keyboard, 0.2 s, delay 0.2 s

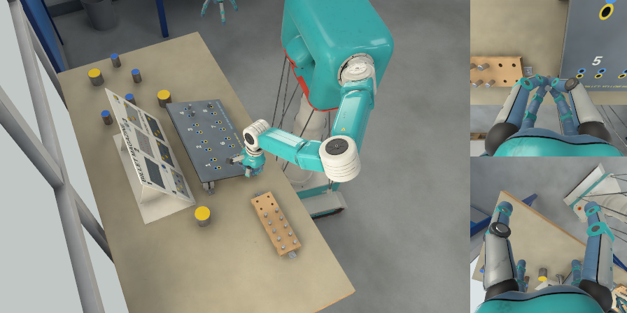R -64 1087 1428, 0 100 0, 26 0 -97, 126, tips 0 -73 123, 72 0 123, 0 72 123, -72 0 123. L 56 1203 713, -8 100 -4, -94 -6 35, 6, tips 0 8 123, 9 0 122, 0 -11 124, -10 0 123. Base. Camera 1303, 0 84 54, 100 0 0

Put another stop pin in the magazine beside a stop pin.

L> a19 r2 w45 k1 j3 x6
